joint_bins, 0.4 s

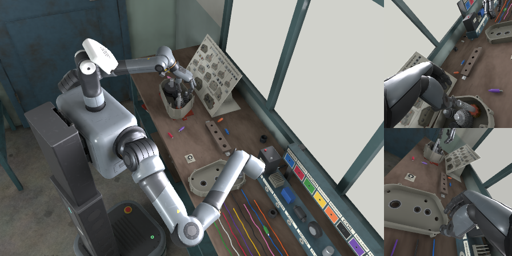R joints -17 63 12 119 85 -64 -33, 453 -384 121, 2 2 -100, 70 71 2, 29, tips 17 23 124, 25 69 125, 6 68 125, -13 40 66. L joints 38 50 -35 112 63 -66 2, 587 107 189, 3 -2 -100, -64 77 -3, 30, tips 17 -23 124, 26 -70 125, 6 -69 125, -13 -40 66. Torso joints 686. Base. Camera -293 -779 1303, 49 45 -75, 72 -69 5

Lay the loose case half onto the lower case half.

118 123 130 124 151 114 71 58 128 131 128 128 128 128 128 127 129 128 128 128 137 105 104 136 127 127 112 53 128 125 127 128 131 127 128 131 127 128 128 127 128 128 128 128
